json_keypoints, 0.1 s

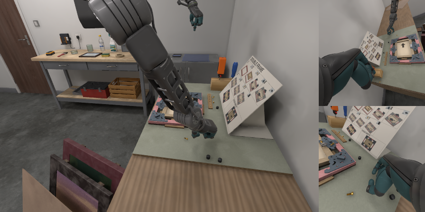R 447 -279 892, -13 26 -96, 89 46 1, 9, tips 17 30 106, 18 65 108, 6 43 74, -10 40 66. L 380 400 1244, 0 0 -100, -58 82 0, 0, tips 21 -44 80, 17 -48 125, 6 -44 75, -10 -40 66. Base. Camera 402 -859 1392, -20 83 -52, 98 20 -5
{"right": {"points": [462.5, -309.7, 1006.5, 434.2, -285.6, 891.5, 460.2, -272.0, 891.7], "thumb": [17.2, 29.6, 106.0], "index": [17.8, 64.5, 108.1], "middle": [6.1, 43.3, 73.9], "ring": [-9.7, 40.2, 66.1]}, "left": {"points": [380.0, 400.1, 1364.3, 374.5, 407.9, 1244.2, 386.1, 391.6, 1244.3], "thumb": [20.8, -43.8, 80.3], "index": [17.2, -47.8, 124.5], "middle": [6.3, -44.0, 74.7], "ring": [-10.1, -40.0, 66.0]}, "base": [0.0, 0.0, 0.000]}

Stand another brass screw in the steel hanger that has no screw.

{"right": {"points": [454.9, -310.9, 994.2, 419.4, -288.4, 880.8, 443.0, -270.9, 880.8], "thumb": [17.1, 29.6, 106.0], "index": [17.6, 64.6, 108.5], "middle": [6.1, 43.4, 74.8], "ring": [-9.7, 40.2, 66.2]}, "left": {"points": [379.9, 400.2, 1364.2, 374.4, 407.9, 1244.1, 385.9, 391.6, 1244.2], "thumb": [20.7, -44.6, 80.1], "index": [17.1, -47.2, 124.5], "middle": [6.5, -43.6, 75.2], "ring": [-9.6, -39.6, 66.6]}, "base": [0.0, -0.1, 0.000]}
